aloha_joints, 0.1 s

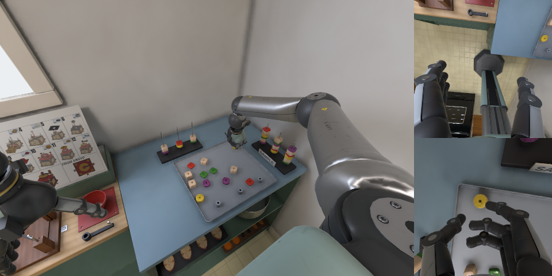R joints 84 53 -108 66 -57 -14 -88, 631 -542 70, 24 -28 -93, -96 -23 -17, 10, tips 0 -42 145, 23 13 146, 0 -15 123, -23 -20 110. L joints 138 34 -112 130 -69 34 -85, 389 132 365, 0 0 -100, 0 -100 0, 126, tips 0 76 145, 23 -74 147, 0 -74 147, -23 -74 147. Torso joints 845. Base. Head -32 42. Camera 126 -46 729, 63 -39 -67, -53 -85 0
[2.409, 0.593, -1.951, 2.273, -1.208, 0.592, -1.484, 1.00, 0.000, 0.076, 0.145, 0.023, -0.074, 0.147, 0.000, -0.074, 0.147, -0.023, -0.074, 0.147, 1.458, 0.931, -1.893, 1.157, -1.000, -0.240, -1.530, 0.08, 0.000, -0.042, 0.145, 0.023, 0.013, 0.146, 0.000, -0.015, 0.123, -0.023, -0.020, 0.110, 0.845, 0.000, 0.000, 0.000, -0.554, 0.728]

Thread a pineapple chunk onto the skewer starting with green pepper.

[2.409, 0.593, -1.952, 2.273, -1.209, 0.592, -1.484, 1.00, 0.000, 0.076, 0.145, 0.023, -0.074, 0.147, 0.000, -0.074, 0.147, -0.023, -0.074, 0.147, 1.447, 0.929, -1.895, 1.147, -0.988, -0.241, -1.532, 0.08, 0.000, -0.042, 0.145, 0.023, 0.013, 0.146, 0.000, -0.015, 0.123, -0.023, -0.020, 0.110, 0.845, 0.000, 0.000, 0.000, -0.554, 0.729]
